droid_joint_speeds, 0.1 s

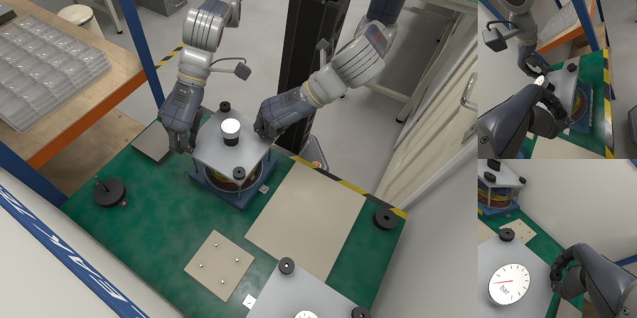R joints -29 17 0 92 -15 -71 23, 508 -10 162, 6 1 -100, 99 11 6, 18, tips 9 29 123, 24 60 125, 6 64 126, -10 40 58, -21 40 53. L joints -7 -5 13 115 35 -86 -54, 374 128 160, 4 -5 -100, -60 80 -6, 17, tips 26 -31 124, 23 -66 125, 5 -59 123, -10 -40 59, -21 -41 54. Torso joints 718. Base. Camera 761 304 691, -44 -32 -84, -56 83 -2

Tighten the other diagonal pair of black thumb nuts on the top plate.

[-0.53, 0.38, 0.14, -0.49, -0.98, -0.80, 1.69, 0.98, 0.012, 0.027, -0.014, 0.001, -0.012, -0.003, -0.002, -0.017, -0.009, 0.000, 0.000, 0.000, 0.000, 0.000, 0.000, 0.09, 0.63, 0.07, -0.60, 0.23, -1.07, -1.29, 1.00, -0.013, -0.003, -0.007, 0.000, 0.000, 0.000, 0.000, 0.000, 0.000, 0.000, 0.000, 0.000, 0.000, 0.000, 0.000, 0.001, 0.000, 0.000, 0.00]
